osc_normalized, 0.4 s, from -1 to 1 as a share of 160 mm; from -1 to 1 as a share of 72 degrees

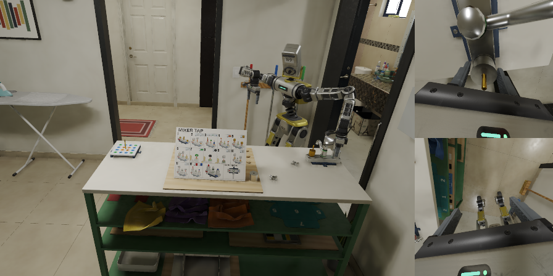R 404 7 263, 0 0 -100, 0 -100 0, 110. L 142 661 74, 0 0 -100, -73 -68 0, 58. Base. Camera 1594 1726 927, -38 -81 -44, -91 41 3

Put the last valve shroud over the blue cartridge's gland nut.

[0.000, 0.000, 0.000, 0.000, 0.000, 0.000, -1.00, 0.054, 0.029, 0.331, -0.002, -0.002, 0.004, -0.10, 0.000, 0.000, 0.000]
